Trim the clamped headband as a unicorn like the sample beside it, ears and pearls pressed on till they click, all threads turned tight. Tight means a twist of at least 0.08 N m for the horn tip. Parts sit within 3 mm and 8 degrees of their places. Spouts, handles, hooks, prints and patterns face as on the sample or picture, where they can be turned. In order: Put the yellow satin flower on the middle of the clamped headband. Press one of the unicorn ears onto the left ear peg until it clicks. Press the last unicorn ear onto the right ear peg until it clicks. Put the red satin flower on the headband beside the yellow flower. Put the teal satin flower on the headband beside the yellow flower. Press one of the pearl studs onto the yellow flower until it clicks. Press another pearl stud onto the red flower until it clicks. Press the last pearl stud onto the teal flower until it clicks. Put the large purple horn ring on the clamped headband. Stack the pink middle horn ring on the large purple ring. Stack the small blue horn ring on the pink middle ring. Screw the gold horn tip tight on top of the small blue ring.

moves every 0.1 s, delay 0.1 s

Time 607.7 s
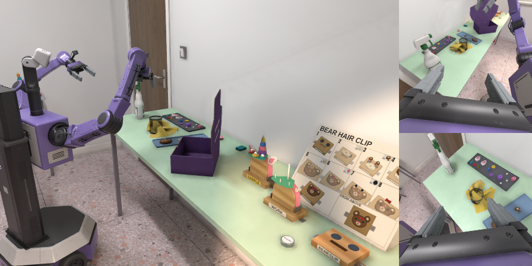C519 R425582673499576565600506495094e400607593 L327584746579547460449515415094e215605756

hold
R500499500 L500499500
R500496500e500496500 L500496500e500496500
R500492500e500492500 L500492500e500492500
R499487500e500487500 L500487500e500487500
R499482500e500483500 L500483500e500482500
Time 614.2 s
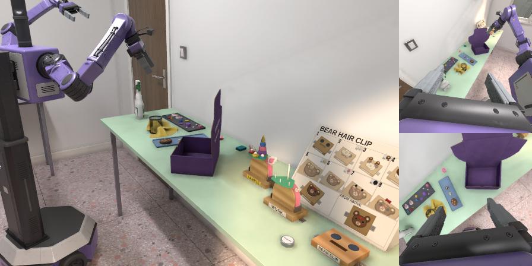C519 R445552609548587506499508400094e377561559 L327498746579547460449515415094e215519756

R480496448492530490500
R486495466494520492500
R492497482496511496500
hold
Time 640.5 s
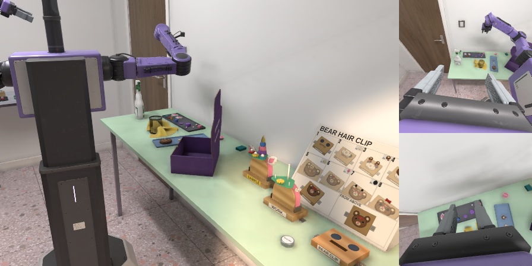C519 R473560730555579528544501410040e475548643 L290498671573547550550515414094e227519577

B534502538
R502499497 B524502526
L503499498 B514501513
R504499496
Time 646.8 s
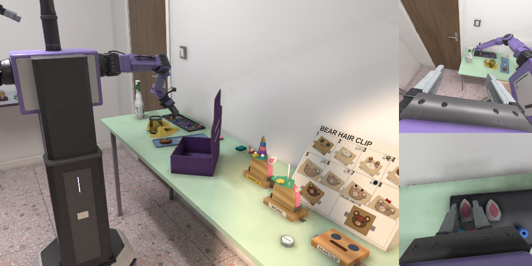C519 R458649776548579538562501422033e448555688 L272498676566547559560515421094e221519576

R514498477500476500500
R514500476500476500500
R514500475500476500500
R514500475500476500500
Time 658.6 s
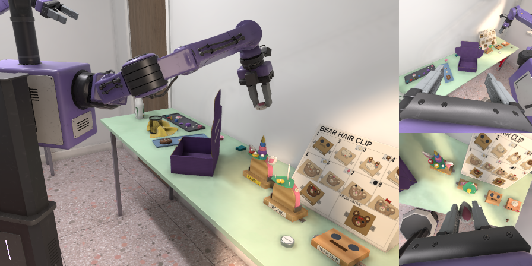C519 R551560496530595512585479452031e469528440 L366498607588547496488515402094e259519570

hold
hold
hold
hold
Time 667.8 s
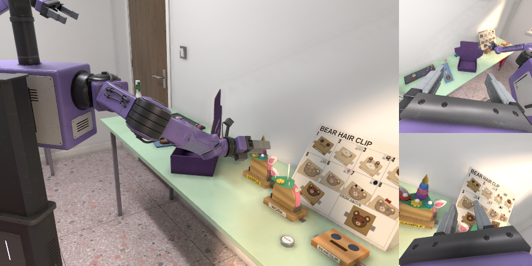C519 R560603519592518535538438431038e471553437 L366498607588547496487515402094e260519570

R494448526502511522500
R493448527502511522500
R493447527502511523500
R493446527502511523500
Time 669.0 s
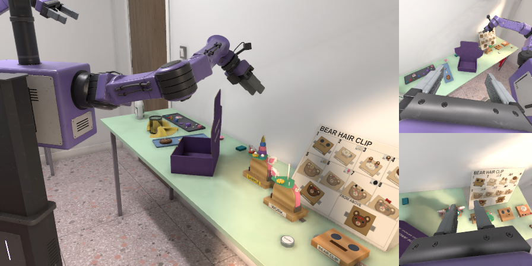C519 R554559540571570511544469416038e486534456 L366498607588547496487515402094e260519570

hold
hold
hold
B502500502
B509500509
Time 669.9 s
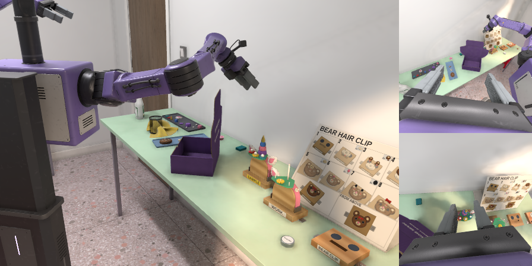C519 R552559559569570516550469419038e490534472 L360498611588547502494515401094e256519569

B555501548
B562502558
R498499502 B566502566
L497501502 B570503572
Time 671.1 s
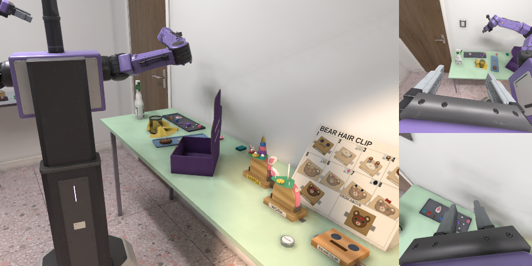C519 R477559735549570551586469460038e478534622 L288498671572547551550514415094e228519576

R502499497 B540501546
R502499497 B531501535
L501499498 B521500523
R503499497 B511500513
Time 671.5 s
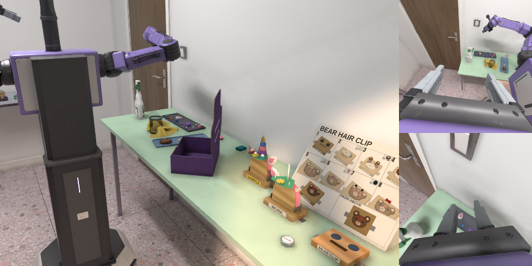C519 R453559759543570556590469470038e464534652 L272498676566547558559514421094e222519575

R504499496 L504498498
hold
hold
hold
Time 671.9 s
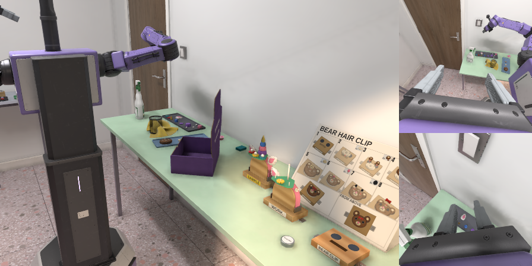C519 R449559763542570558591469472038e461534656 L270498676565547560561515422094e221519575

hold
hold
L500500499
hold
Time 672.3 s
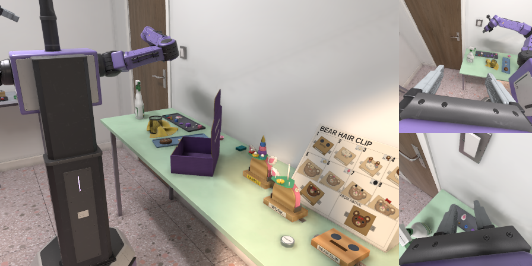C519 R449559763542570558591469472038e461534657 L270498676565547560561515422094e221519575

hold
hold
hold
R501509499500502501500
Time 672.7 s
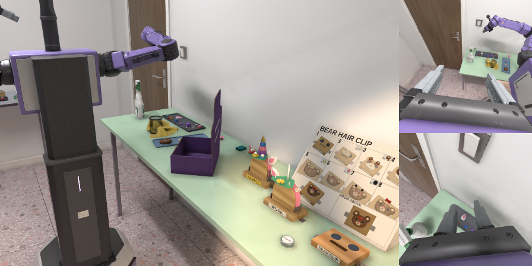C519 R449559763542570558591469472038e461534657 L270498676565547560561515422094e221519575

R503520498501505502500
R505538497502509504500
R506552497503513506500
R507563496503516507500e501507503
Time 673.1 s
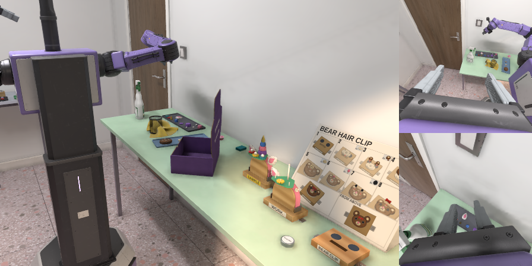C519 R450566763543571556590472466038e462535656 L270498676565547560561515422094e221519575

R507568496503517508500e500507507
R508570495503517508500e499507510
R508571495503517508500
R508571495503517507500
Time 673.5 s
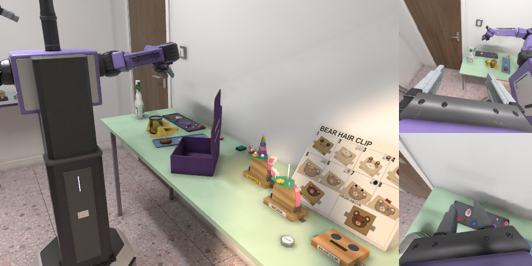C519 R452585762547572551585480451038e462537658 L270498676565547560561515422094e221519575

R508571494503518508500
R508571495503518508500
R507571495504518508500
R507571494504517508500
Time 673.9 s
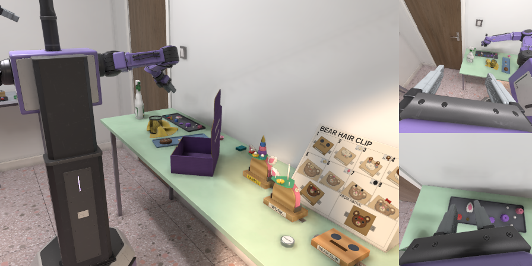C519 R455612760550575543573490432038e461542664 L270498676565547560561515422094e221519575

R507570495504517507500
R508565496503515507500
R509558499502513506500
R511545501501509504500
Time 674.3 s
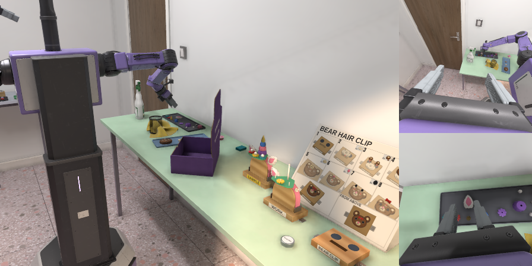C519 R458634759551578536560498420038e458548672 L270498676565547560561515422094e221519575

R510531504
R507517503
hold
hold
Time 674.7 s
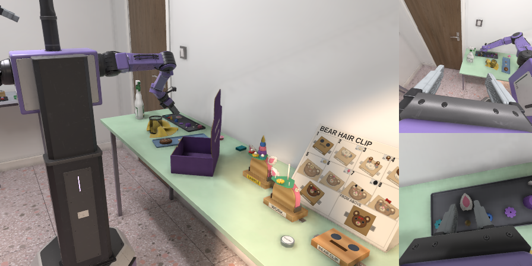C519 R461645760551579534555500416038e455551678 L270498676565547560561515422094e221519575

hold
R504505503
R508511505
R511517507501499501500
R512518508
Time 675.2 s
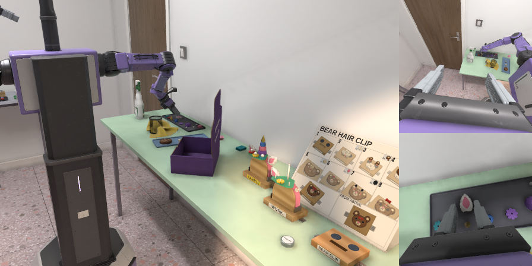C519 R462646760551579534555500416038e455552679 L270498676565547560561515422094e221519575

R510516507
R508512505500500500500
R505507503
hold
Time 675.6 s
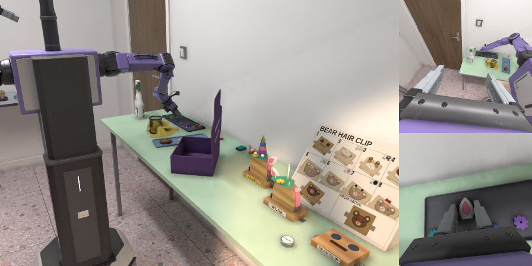C519 R465652763550579535555501417038e453554682 L270498676565547560561515422094e221519575

hold
hold
R500500500500500500496
hold
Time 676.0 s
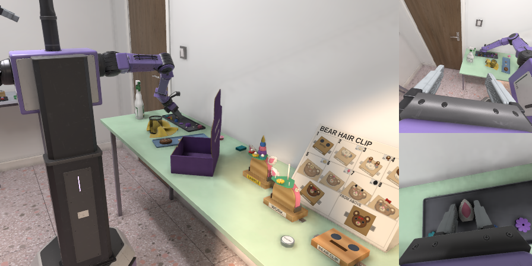C519 R466653763551579535555501417038e452554682 L270498676565547560561515422094e221519575

R500500500500500500496
R500500500500500500496
hold
hold
R500500500500500500496
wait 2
R500497499500503500500
R500494498500506500500
R499493497500511500500
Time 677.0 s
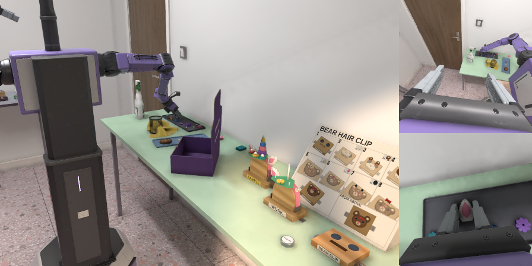C519 R466653763551579534555501416033e452554683 L270498676565547560561515422094e221519575

R499495496500516500500
R499497495500519500500
R499499494500522500500
R499499493500523500500
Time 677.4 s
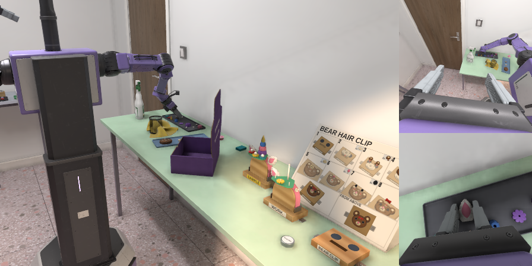C519 R466651762555579526542501409033e451555684 L270498676565547560561515422094e221519575

R498500493500523500500
R498500493500523499500
R498500493500522500500
R498501494500521500500e489510510
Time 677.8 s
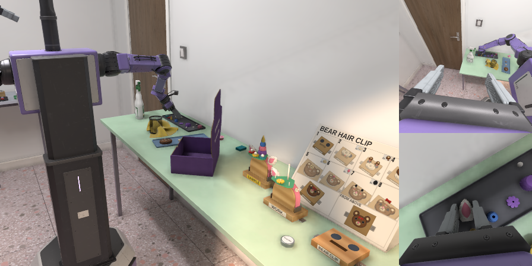C519 R466651760559579513520502402033e448556688 L270498676565547560561515422094e221519575

R498502494500520500500
R499505495499516500500
R499506497500511500500
R500505498500506500500
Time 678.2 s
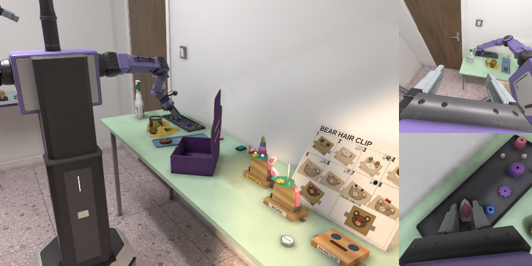C519 R465651758561579497494501400033e444560692 L270498676565547560561515422094e221519575

hold
hold
hold
hold
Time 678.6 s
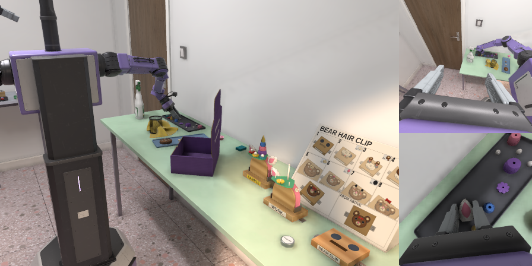C519 R465653757561579494489501401033e443561693 L270498676565547560561515422094e221519575

R500500500500500500510
R500500500500500500507
hold
hold
hold
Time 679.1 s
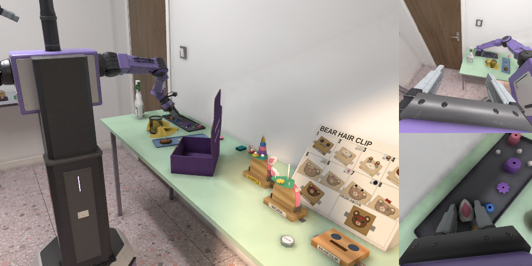C519 R465653757561579494489501401040e443561693 L270498676565547560561515422094e221519575

hold
R500493500
R501488500500500502500
R501486500501500507500
R501490500501500513500
R501493499502500518500
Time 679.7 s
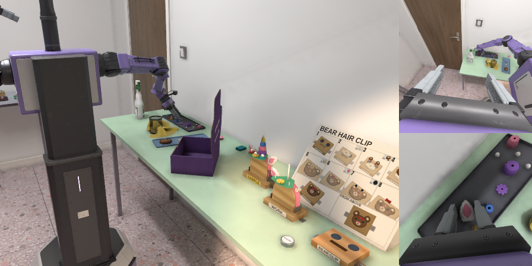C519 R465651758560580494489501401040e444559692 L270498676565547560561515422094e221519575

R502495500502500521500
R502495500503500522500
R502495500503500523500
R502494500503500523500
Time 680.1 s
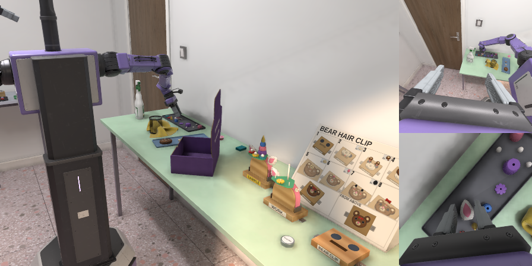C519 R465648757541591496488501401040e449556687 L270498676565547560561515422094e221519575

R502494500503500523500
R501494500503500522500
R501494500503500520500
R501495500502500516500
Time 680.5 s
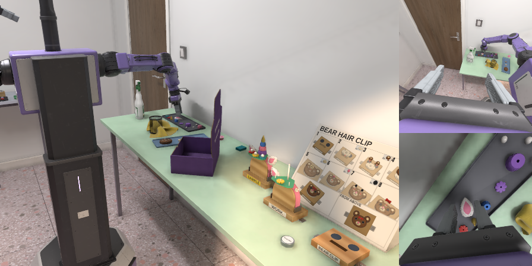C519 R466646757516599499488501401040e452553684 L270498676565547560561515422094e221519575

R501496500502500512500
R500497500
hold
hold
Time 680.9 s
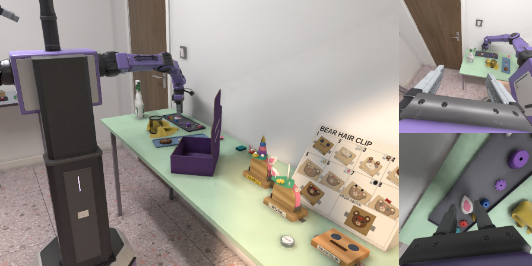C519 R466645757501600501488501401040e452553682 L270498676565547560561515422094e221519575

R500500500
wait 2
R500508499499500500500
R500515499
R499522499
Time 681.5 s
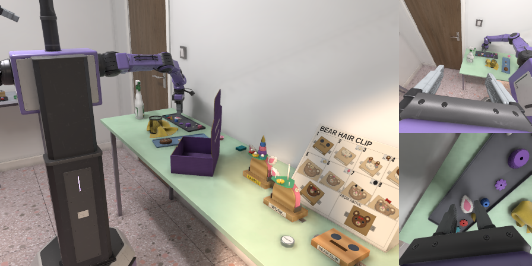C519 R466645757500600501488501401040e452553683 L270498676565547560561515422094e221519575

R499524500499500500500
R500521500
R500517500
R500510500
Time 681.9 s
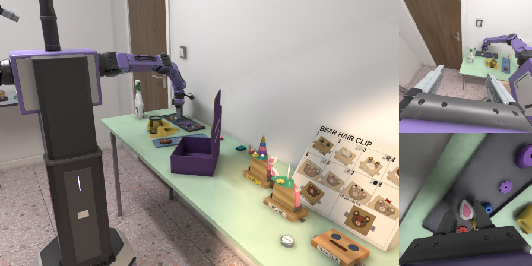C519 R466652757500600500488500401040e450556686 L270498676565547560561515422094e221519575

hold
hold
hold
R500500500500500500460
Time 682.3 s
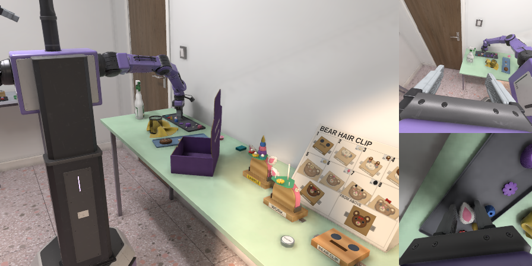C519 R466655757500600500488500401040e448557687 L270498676565547560561515422094e221519575

hold
hold
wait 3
R500491499
R500481499
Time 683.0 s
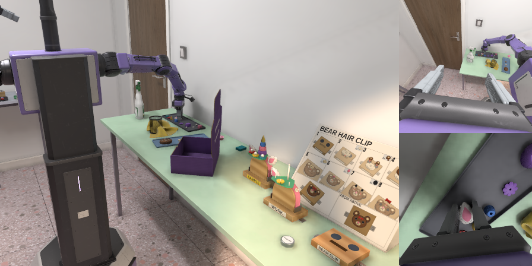C519 R466655757500600500488500401031e448557687 L270498676565547560561515422094e221519575

R500466499502499500500
R501455498505497499500
R502445497509495496500
R503437495513493495500
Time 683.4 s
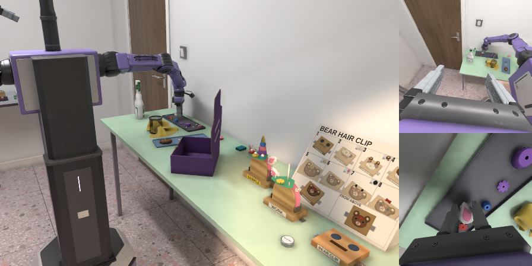C519 R466647757500600502489502401031e452553683 L270498676565547560561515422094e221519575

R504433494516492493500e524474446
R504430494517491493500e519473446
R503430494517490493500e514475448
R503429495517490493500e510480449
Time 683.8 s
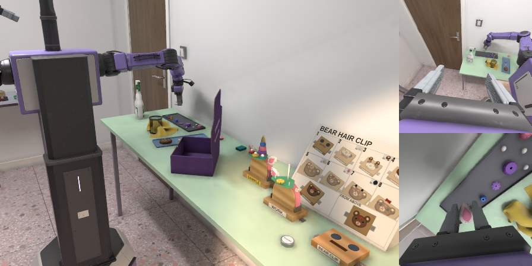C519 R467626755506598518498518402031e461545666 L270498676565547560561515422094e221519575

R503430494517490493500e507484451
R503430494518491493500e504486453
R504430494517491493500e502490456
R503429494517491493500e500492459
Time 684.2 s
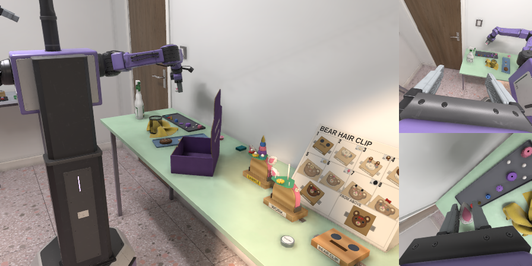C519 R468602754511592538511537408031e463539650 L270498676565547560561515422094e221519575

R503429494517490493500e499497462
R503430494517490493500e498499464
R503432494517491494500e497501469
R502437495516492494500e497502474
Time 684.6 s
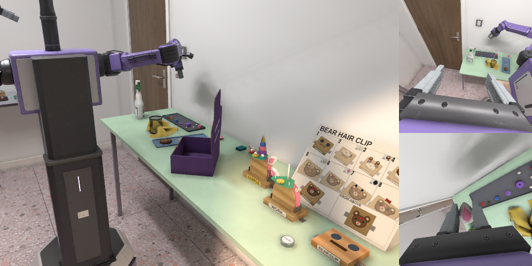C519 R469579752513582556524553418031e463537637 L270498676565547560561515422094e221519575

R501450496512493495500e497501480
R501464497509495496500
R501480498
hold
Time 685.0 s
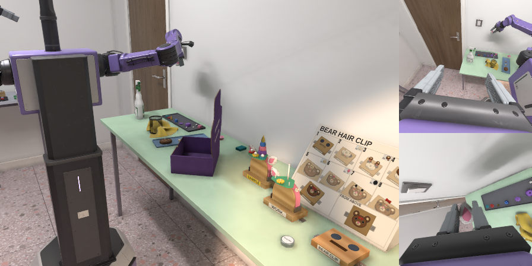C519 R470561750513571569534562430031e462537629 L270498676565547560561515422094e221519575

hold
R500500501
hold
hold
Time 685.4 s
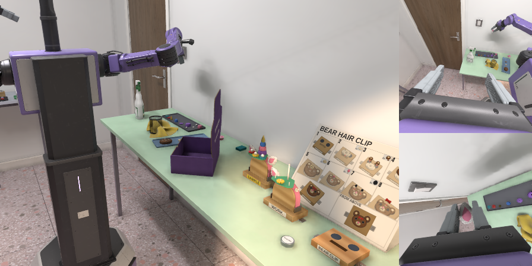C519 R470559750512570571535564431031e462537629 L270498676565547560561515422094e221519575

B498500498
B492500491
B482500480
R502499497 B471501467
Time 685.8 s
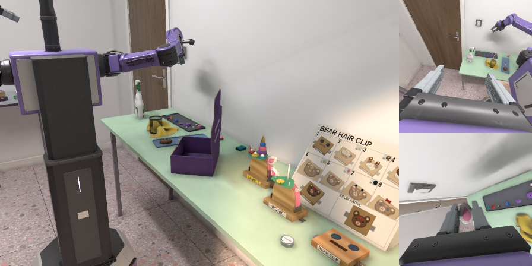C519 R471559749513570570535563431031e463537627 L270498676565547559561515422094e221519574

R504499495 L504498496 B461502456
B453502447
R503500496 B446503441
B439504434
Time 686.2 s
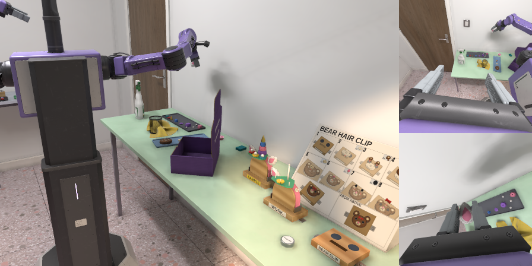C519 R495559722520570569527563427031e473537602 L287498671571547552552515416094e227519576

L500500499 B433505427
R500498497 B429505424
R501498496 B427506421
B426506420
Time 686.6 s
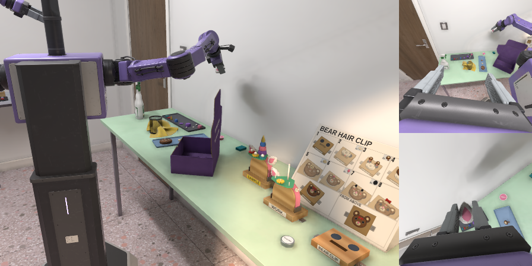C519 R532559658535570562510563423031e483537554 L319498656581547535532515406094e237519577

B426506421
B427506425
B430505427
B435505432
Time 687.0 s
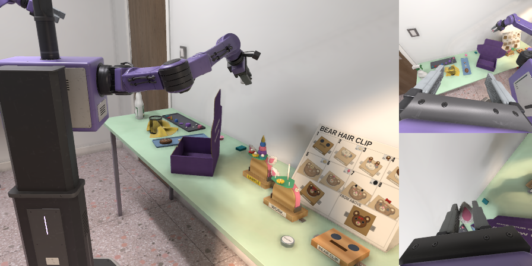C519 R553559596547570554494564423031e483538497 L343498637586547518512515402094e248519575

B441504438
R499500503 B447504444
B455503454
L498501503 B464502463
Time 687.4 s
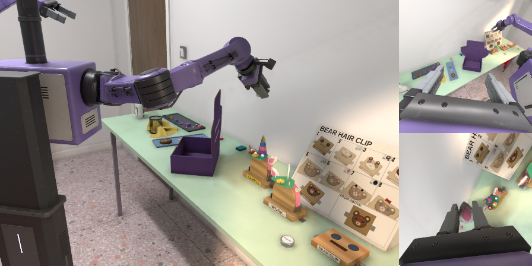C519 R560559530557570544479564426031e473538452 L363498612588547500492515401094e257519572

R499500503 B474501475
R499500505 L498501504 B484501485
R500500506 B493501493
hold
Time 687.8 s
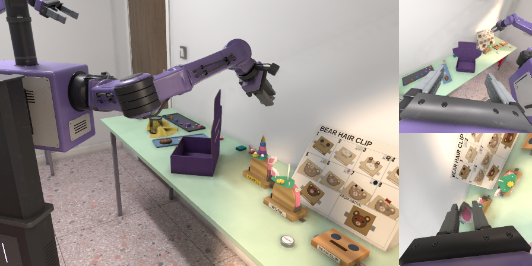C519 R559559509560569540474564427031e466538432 L368498602588547495486515402094e261519569

hold
hold
hold
hold
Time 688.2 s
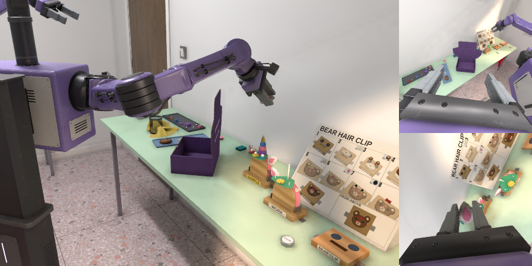C519 R559559510560570540474563427031e466537432 L368498604588547494486515402094e260519569

hold
hold
hold
hold
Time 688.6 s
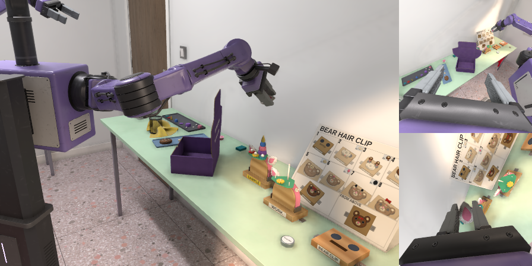C519 R559559509560570540474564427031e466537431 L368498603588547494486515402094e261519569

hold
R503507496501500498500
R507515492501500495500
R514529486502501490500
R520539480503501486500
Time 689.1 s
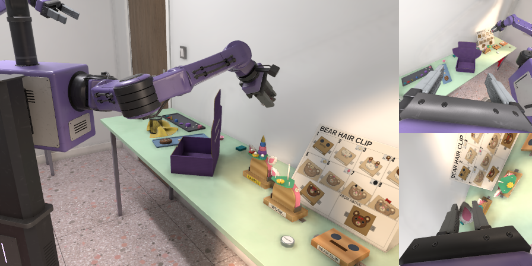C519 R560560508560569540475564428031e466539431 L368498603588547494486515402094e261519569

R524548475503501483500e486533489
R525552474503501482500e486536491 Le500500500
R525554473504501481500e486539493
R525554473504501481500e488547497
